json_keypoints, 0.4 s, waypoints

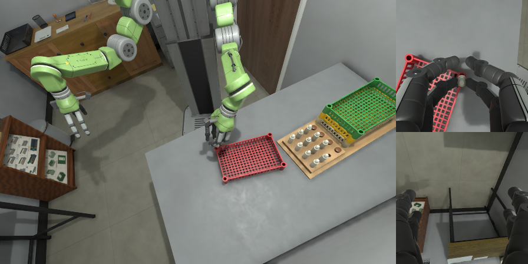R 469 -455 232, 25 -16 -96, 85 51 13, 126, tips 18 -74 147, 18 74 147, -18 74 147, -18 -74 147. L 548 121 150, 25 -43 -87, -87 -50 0, 7, tips 18 12 147, 18 -11 146, -18 -12 147, -18 12 147. Base. Camera 882 189 807, -49 -17 -86, -2 98 -18
{"right": {"points": [438.9, -435.4, 346.8, 406.6, -492.1, 222.4, 530.4, -417.0, 241.8], "thumb": [18.4, -73.8, 146.7], "index": [18.4, 73.7, 146.7], "middle": [-18.4, 73.7, 146.7], "ring": [-18.4, -73.7, 146.7]}, "left": {"points": [517.9, 172.5, 253.6, 536.4, 114.0, 149.5, 560.0, 127.6, 149.6], "thumb": [18.4, 11.9, 146.7], "index": [18.4, -11.3, 146.3], "middle": [-18.4, -12.4, 147.1], "ring": [-18.4, 12.3, 146.8]}, "base": [0.0, 0.0, 0.000]}

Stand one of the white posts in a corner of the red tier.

{"right": {"points": [439.0, -435.5, 346.7, 406.6, -492.3, 222.3, 530.4, -417.2, 241.6], "index": [18.4, 73.6, 146.7], "middle": [-18.4, 73.6, 146.7]}, "left": {"points": [519.0, 170.3, 247.3, 537.3, 111.5, 143.4, 560.8, 125.1, 143.4], "index": [18.4, -11.9, 146.8], "middle": [-18.4, -4.4, 144.1], "ring": [-18.4, 5.5, 144.0]}}
